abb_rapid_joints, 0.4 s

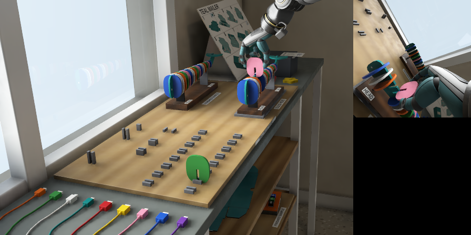R joints 24 20 -7 88 16 35 -45, 534 -248 150, -1 -25 -97, 100 0 -1, 28, tips 13 13 104, 13 68 105, 5 38 52. Torso joints 517. Base. Camera 167 987 457, 43 -84 -34, -90 -43 -6
MoveAbsJ [24.4,20.1,-6.9,87.5,16.4,35.1,-45.1], vmax, fine, tool0;
g_MoveTo 27.6;
Set_thumb [12.8,12.6,104.1];
Set_index [13.3,67.8,105.1];
Set_middle [5.3,37.8,52.4];
Set_torso [517.3];
Set_base [0.0,0.0,0.0];

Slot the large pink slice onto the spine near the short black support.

MoveAbsJ [24.9,20.8,-6.5,88.3,17.1,33.9,-46.0], vmax, fine, tool0;
g_MoveTo 12.5;
Set_thumb [14.2,31.1,101.3];
Set_index [14.9,48.9,102.0];
Set_middle [5.3,37.8,52.3];
Set_base [-0.1,-0.1,0.0];
